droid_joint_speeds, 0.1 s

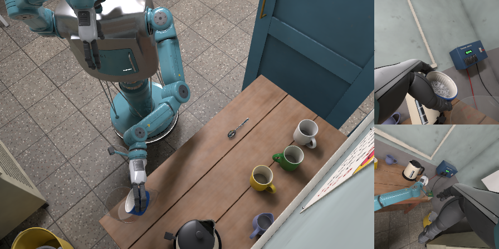R joints 158 -7 -80 60 -77 105 -109, 402 82 1307, 0 0 -100, 100 0 0, 96, tips 15 -12 123, 21 106 124, 4 106 125. L joints 70 14 -39 72 -15 -53 73, 802 178 1014, 73 -9 -68, -65 -40 -65, 80, tips 16 0 124, 21 -96 125, 4 -95 125. Torso joints 225. Camera 1045 405 2048, -46 -5 -89, -2 100 -5

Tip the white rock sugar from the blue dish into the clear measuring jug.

[0.00, 0.00, 0.00, 0.00, 0.00, 0.00, 0.00, 0.00, 0.000, 0.000, 0.000, 0.000, 0.000, 0.000, 0.000, 0.000, 0.000, 0.05, -0.05, -0.25, -0.03, -0.32, -0.07, -0.25, 0.32, 0.000, 0.000, 0.000, 0.000, 0.000, 0.000, 0.000, 0.000, 0.000, 0.000]
